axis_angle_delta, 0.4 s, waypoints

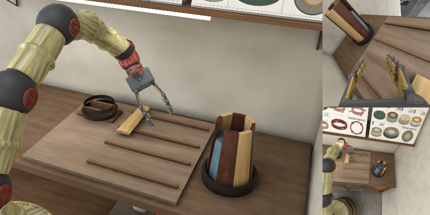R 690 81 113, -1 -70 -72, -80 44 -41, 66. Base. Camera -134 -713 839, 62 59 -52, 70 -72 1

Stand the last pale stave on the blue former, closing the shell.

position: 1.7 8.6 -1.2; rotation: 0.81 -0.27 -0.53 27.9
base: 0.1 0.0 0.0
